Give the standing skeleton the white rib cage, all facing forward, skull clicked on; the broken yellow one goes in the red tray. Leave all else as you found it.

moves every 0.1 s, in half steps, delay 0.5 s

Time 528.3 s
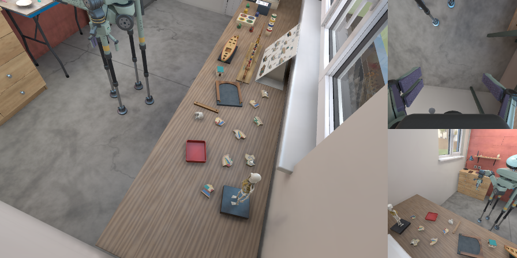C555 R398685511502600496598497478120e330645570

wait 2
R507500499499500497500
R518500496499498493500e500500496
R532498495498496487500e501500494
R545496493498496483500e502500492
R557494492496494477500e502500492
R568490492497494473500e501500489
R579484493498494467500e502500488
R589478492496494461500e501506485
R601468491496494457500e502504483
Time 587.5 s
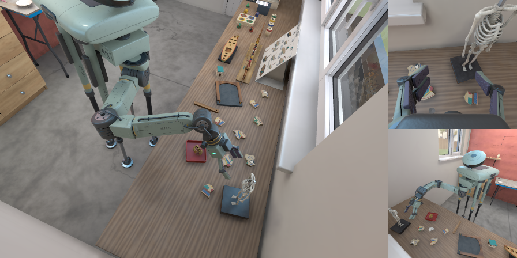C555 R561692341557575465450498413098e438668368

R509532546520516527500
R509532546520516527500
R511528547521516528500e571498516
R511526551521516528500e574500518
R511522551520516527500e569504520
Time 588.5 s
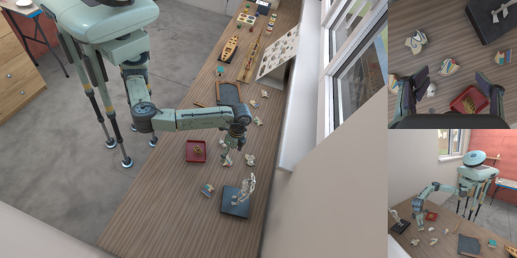C555 R566710365503599489429494430098e474661372

R508498536516510513500e534490521
R503498515508506507500e512492511
R501500503502502501500e501494503
hold
R500500500
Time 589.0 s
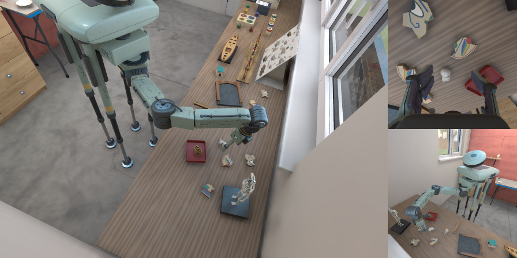C555 R568712378482598508422490439082e491661379

hold
hold
R492524502509500491500
R484548505517500486500
R480560507513502489500
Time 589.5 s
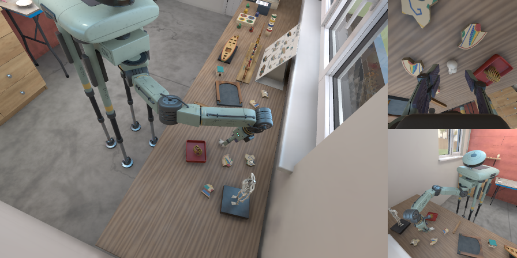C555 R569712384475595518418489443056e495659382

R486556513507500495500e469528481
R491542513
R493530508501500498500
R496516503
hold
hold
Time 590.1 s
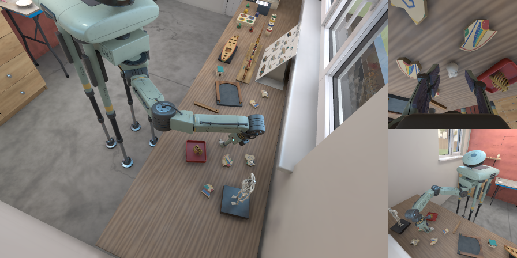C555 R567718385480595525418498443056e488665377

R500500500500500500467
hold
hold
hold
hold
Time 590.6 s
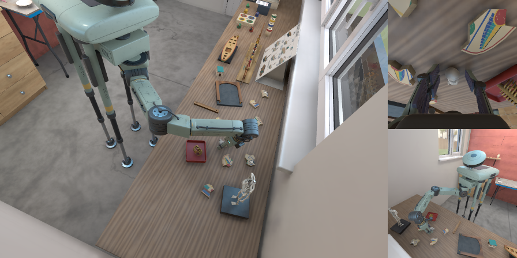C555 R565726387482595527418501443056e486668375

hold
hold
hold
hold
R500500500500500500490
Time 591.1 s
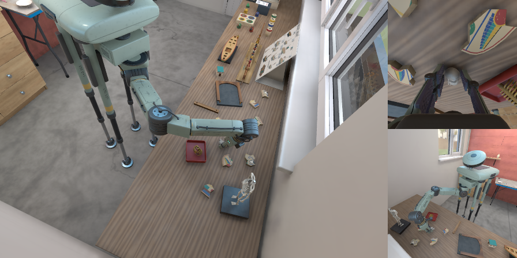C555 R565726387482595527418501443033e486668375

R500494500
R500466500
R500442500
R502452501
R500482500
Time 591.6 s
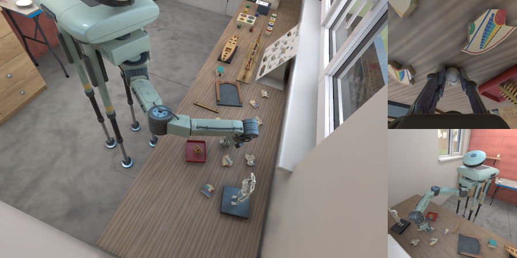C555 R565726387482595527418501443030e486668375

hold
hold
R501476482488504493500e484470500
R502452462476508485500e469448499
R504436452469512481500
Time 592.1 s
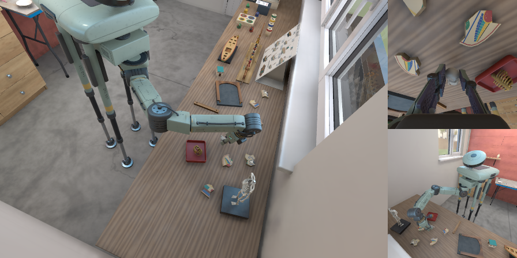C555 R565718387482595527418501443030e486665376

R504440452469512481500
R504442452468510483500
R502438451468510483500
R502438451468510483500e471468502
R502440451467510484500e477490496
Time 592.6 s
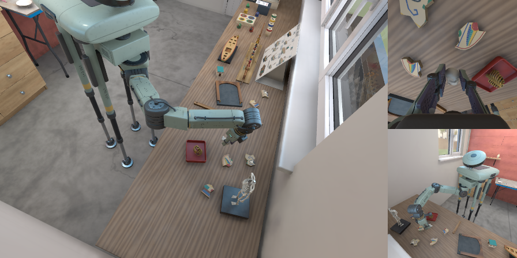C555 R566713383488597519416500445030e483659376

R504440452467510484500e481496497
R504440452467510486500e483486502
R503440454466510488500e487488502
R501440453466510488500e488492500
R500440450466512488500e494500499
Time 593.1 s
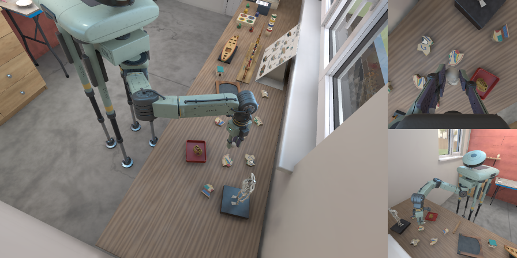C555 R567695369506599489411500454030e474648377

R501440448466510488500e495494502
R503442449466510488500e496492503
R503444449466510488500e498498499
R502444446466510488500e500498500
R502448446466510491500e503502499
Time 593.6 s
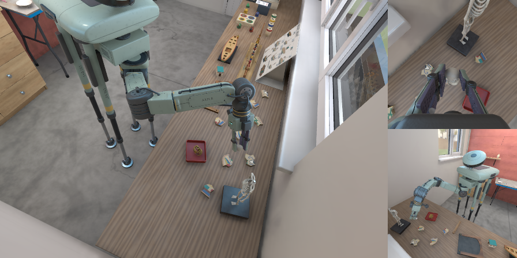C555 R567680357516590459407499463030e470646376

R501448444465510490500e504508497
R503454440465510490500
R501462432464510491500
R502470430465510492500e506518494
R504488427473508494500e510530490
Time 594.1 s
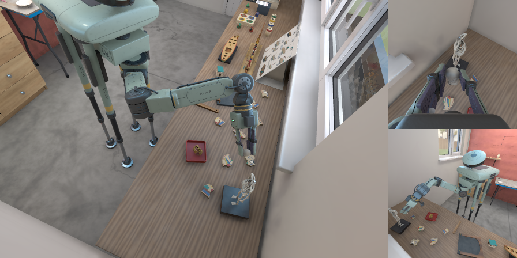C555 R568665343519572433404500472030e469645376

R507508429484504496500
R505512453492502498500
R502508480
hold
R500502500500500500500
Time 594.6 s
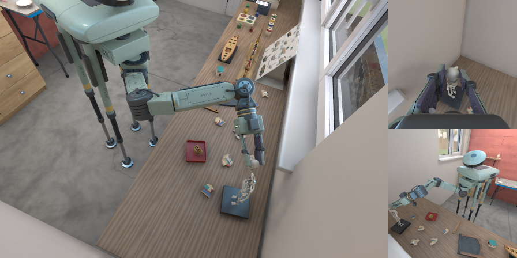C555 R569654326517547413402500481030e470647376

R500502500
hold
hold
R500502500
R502506501
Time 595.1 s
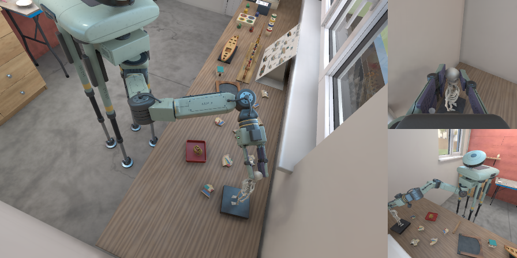C555 R570656318516542411402501482030e472651375

R502508501
R500508500497500501500
R497506496
R496504495500500500500
R496504500
R497504505
R502504505
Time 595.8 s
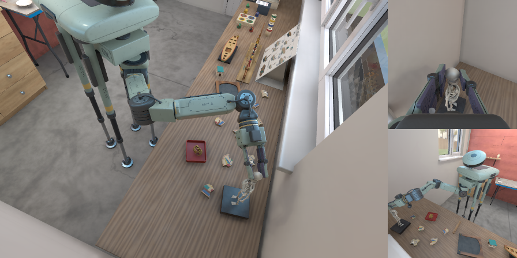C555 R570657318516542411402501482030e472652374

R504504505
R505504498
R506504494
R502502496
R499504502
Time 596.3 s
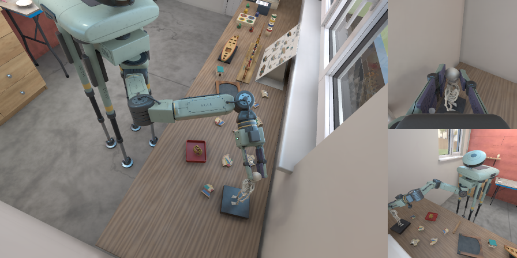C555 R569658318517541410402501482030e471652374

hold
hold
hold
R500508500
R501516498
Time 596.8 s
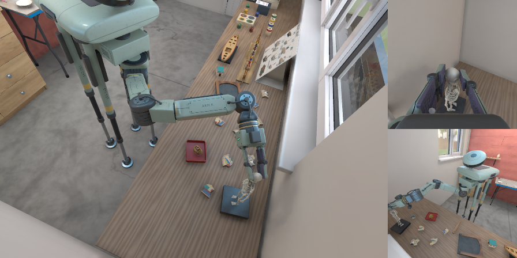C555 R570658318516542410402500483030e472652374

R501522498497500501500e496504498
R503528495
R504536493
R505542491
R507542492
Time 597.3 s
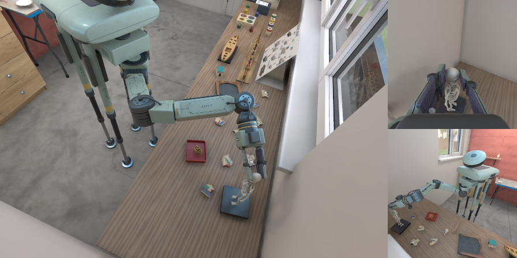C555 R570659318516541410402500482030e471653374

hold
hold
R504540493
R503532495
R502522496
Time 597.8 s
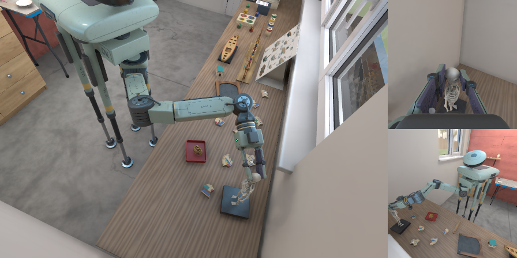C555 R570660318516537408402500483030e471654373

R503510499
R502502501
R501498503506498501500
hold
hold
hold
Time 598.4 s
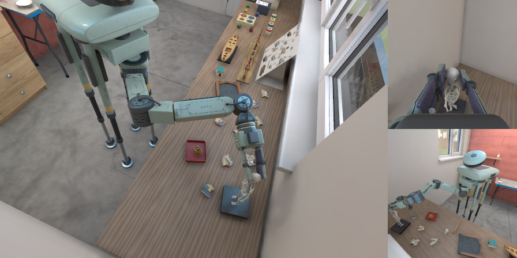C555 R570660318516537409402500482030e471654373

R499498502
hold
hold
R501498503502500501528
hold
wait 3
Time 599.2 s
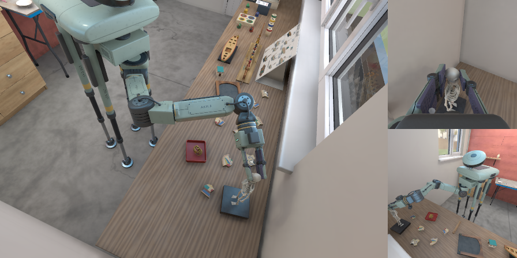C555 R570660318517540410402500482030e471653374

hold
R496492520500500500522e494486503
R490478556e490474506
R486468588504500500500e492470510
R483470598512500502500e499474511
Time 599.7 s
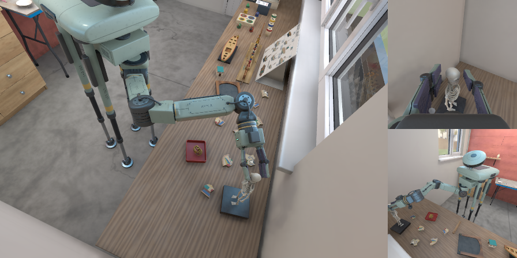C555 R570659318516541410402500482049e471653374

R483476602519500503500e505476512
R483478605520500504500e511476513
R488486585516500504500e512482511
R493494546510502503500
R498498517
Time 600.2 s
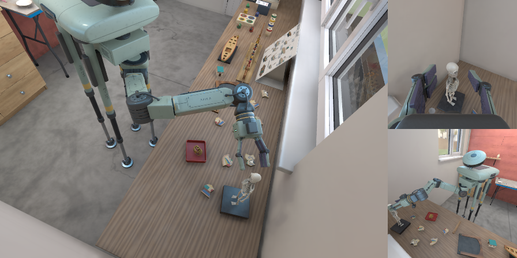C555 R568657325517541410402500482070e470649375

hold
hold
hold
hold
hold
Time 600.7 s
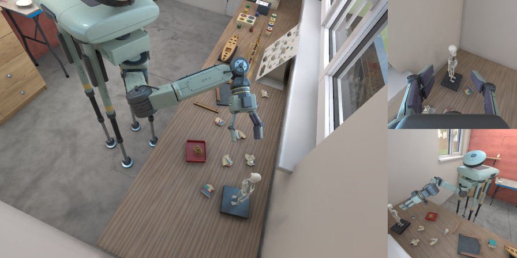C555 R564651350515553417402500482080e471644377

hold
hold
hold
hold
hold
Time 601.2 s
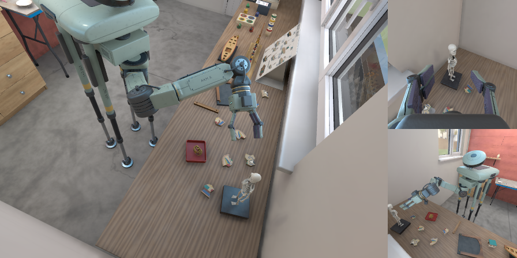C555 R564651350515554417402500482080e471644378

hold
hold
hold
hold
hold
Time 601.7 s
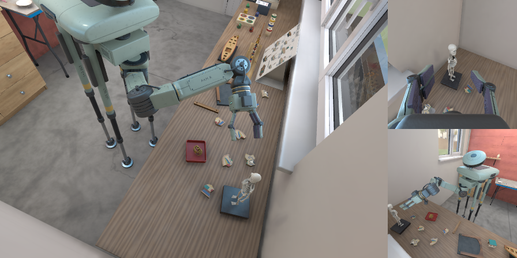C555 R564651350515554417402500482080e471644378

done
